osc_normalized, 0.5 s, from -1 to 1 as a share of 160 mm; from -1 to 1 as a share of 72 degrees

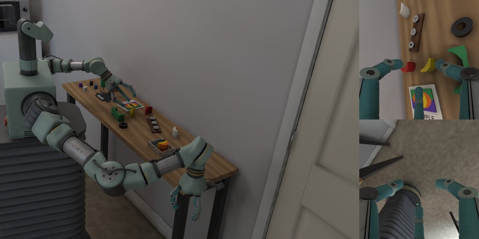R 475 -573 94, 0 4 -100, -86 -50 -1, 70, tips 0 -43 147, 38 22 147, -37 22 147. L 520 307 94, 60 -44 -67, -78 -50 -37, 70, tips 0 43 146, 38 -21 147, -37 -22 147. Base. Camera -59 -1489 971, 40 80 -46, 91 -39 11

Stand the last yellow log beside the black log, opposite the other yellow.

[0.000, 0.000, 0.000, 0.000, 0.000, 0.000, 0.01, 0.000, 0.000, 0.000, 0.000, 0.000, 0.000, 0.000, 0.000, 0.000, 0.131, -0.097, -0.175, 0.000, 0.000, 0.000, 0.01, 0.000, 0.000, 0.000, 0.000, 0.000, 0.000, 0.000, 0.000, 0.000, 0.000, 0.000, 0.000]
